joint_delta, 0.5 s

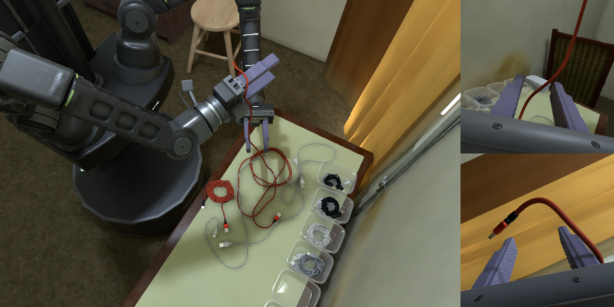R joints -18 23 -5 119 112 63 -51, 529 121 508, 34 93 14, 12 -19 97, 61. L joints 37 49 14 117 88 62 5, 543 78 238, 53 -85 0, -85 -53 0, 40. Torso joints 370. Camera 719 -361 1045, -25 41 -87, 86 52 0

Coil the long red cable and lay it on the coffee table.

L491506507497514489494460
